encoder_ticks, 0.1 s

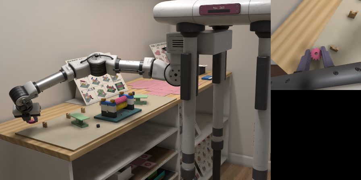R joints -18 99 -118 55 -106 95 120, 840 331 916, 47 -53 -70, -75 -66 0, 29. Torso joints 648. Base. Camera -386 1198 1381, 57 -79 -23, -82 -57 -4
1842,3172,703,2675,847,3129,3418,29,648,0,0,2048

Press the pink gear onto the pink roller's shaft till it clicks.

1918,3234,749,2778,887,3148,3444,0,648,0,0,2048
